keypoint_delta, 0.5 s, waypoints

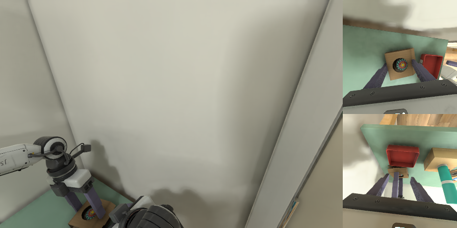R -171 469 255, -57 70 43, -61 0 -80, 77. L -271 537 330, 22 97 -7, 93 -23 -29, 85. Base. Camera 570, 0 47 89, 100 0 0

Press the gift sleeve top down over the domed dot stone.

R448538523458486468513487531 L500499500496501501505499499
